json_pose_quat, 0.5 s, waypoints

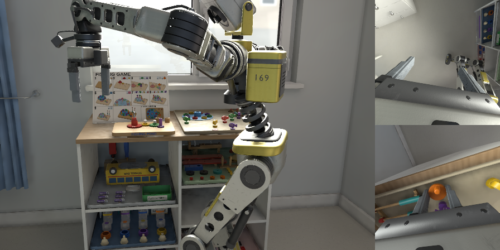R 132 -702 784, 0 0 -100, -44 90 0, 40. L 309 466 1061, 0 0 -100, 0 -100 0, 110. Base. Camera -246 1175 1197, 36 -90 -24, -93 -37 1
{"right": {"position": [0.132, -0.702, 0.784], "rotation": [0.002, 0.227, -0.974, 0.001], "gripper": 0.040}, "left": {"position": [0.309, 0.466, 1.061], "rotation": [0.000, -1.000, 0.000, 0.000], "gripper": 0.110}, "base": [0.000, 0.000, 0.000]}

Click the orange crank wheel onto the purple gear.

{"right": {"position": [0.139, -0.692, 0.819], "rotation": [0.002, 0.248, -0.969, 0.001], "gripper": 0.030}}
